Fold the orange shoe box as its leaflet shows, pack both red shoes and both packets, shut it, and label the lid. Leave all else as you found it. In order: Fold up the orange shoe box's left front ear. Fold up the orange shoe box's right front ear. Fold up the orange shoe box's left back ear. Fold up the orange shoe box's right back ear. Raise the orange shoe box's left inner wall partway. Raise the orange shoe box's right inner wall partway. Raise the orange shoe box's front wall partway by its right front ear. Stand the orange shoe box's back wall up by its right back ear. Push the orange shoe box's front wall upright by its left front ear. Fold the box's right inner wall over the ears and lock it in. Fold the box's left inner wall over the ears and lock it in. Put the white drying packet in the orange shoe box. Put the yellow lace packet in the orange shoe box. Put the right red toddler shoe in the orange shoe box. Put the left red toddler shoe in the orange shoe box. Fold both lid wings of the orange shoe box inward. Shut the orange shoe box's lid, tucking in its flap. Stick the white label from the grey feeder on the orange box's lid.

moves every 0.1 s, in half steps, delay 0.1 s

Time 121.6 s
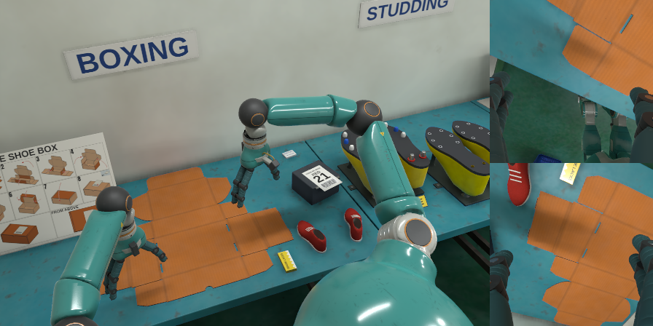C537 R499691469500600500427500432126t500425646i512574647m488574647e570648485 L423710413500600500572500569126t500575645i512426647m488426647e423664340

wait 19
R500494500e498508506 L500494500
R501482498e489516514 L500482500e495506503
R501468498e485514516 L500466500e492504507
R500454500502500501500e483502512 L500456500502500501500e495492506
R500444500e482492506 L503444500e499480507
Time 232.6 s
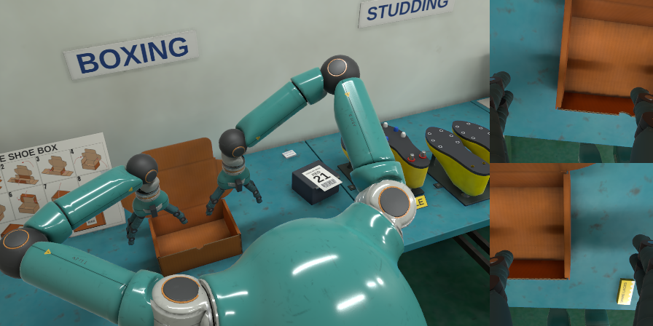C537 R483706474493599516592500539126t500425645i512574647m488574647e550613478 L430707451493599515591500541126t500576645i512426647m488426647e390651380

hold
hold
hold
hold
hold
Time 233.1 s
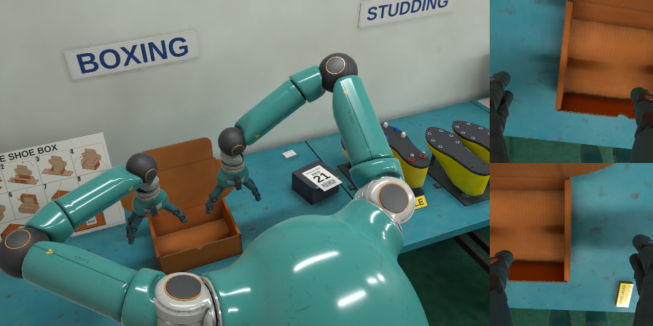C537 R482706474493598516592500539126t500425645i512574647m488574647e550613479 L429707450493599516591500541126t500576645i512426647m488426647e390651380

hold
hold
R534488535502498491500t500505500i500495500m500495500
R568478569502496484500t500512500i500488500m500488500
R582472583504496483500t500512500
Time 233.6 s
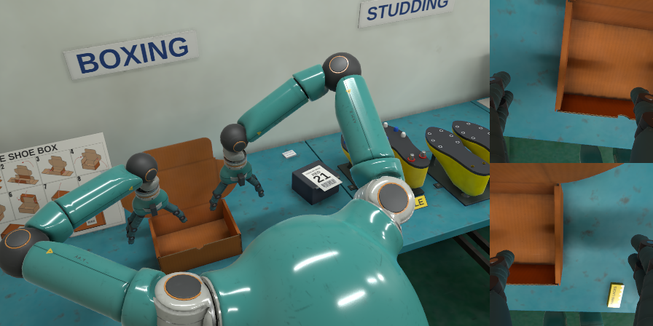C537 R489704481499599517591494540120t500431646i512568647m488568647e556614480 L429707450493599516591499541126t500576645i512426647m488426647e390651380

R582474581504496483500t500510500i500490499m500490499e563498504
R580472579505496481500t500507500i500497500m500497500e557496499
R580472579503496480500i500496500m500496500e554504502
R580472582503496480500t500497500e555522511
R580474582505496481500t500506502i500489501m500489501
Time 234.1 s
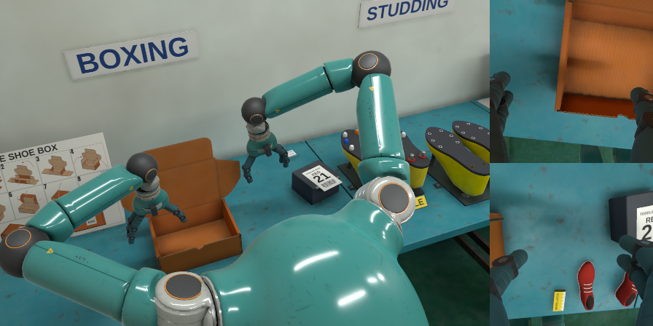C537 R514696505516597520587476544100t500440646i512558647m488558647e573615482 L429707450493599516591500541126t500576645i512426647m488426647e390651380

R580476582505496481500t500502500i500498500m500498500
R579472581505496481500t500511500i500493500m500493500
R580472579503496480500t500499498i500503499m500503499
R580474579503496480500t500497499e530518504
R579474581505496481500
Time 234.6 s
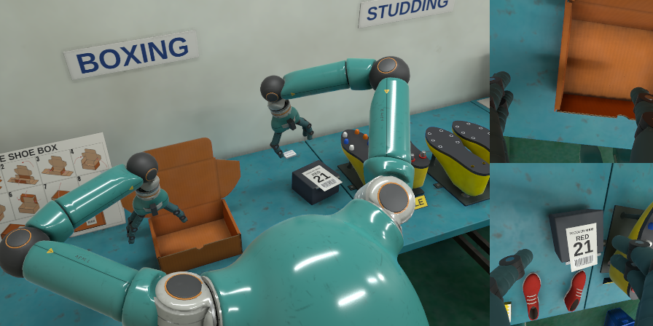C537 R534689524531592523580462546092t500445646i512554647m488554647e584620483 L429707450493599516591500541126t500576645i512426647m488426647e390651380

R574476574504496483500
R547484547504498488500
hold
hold
R498500499
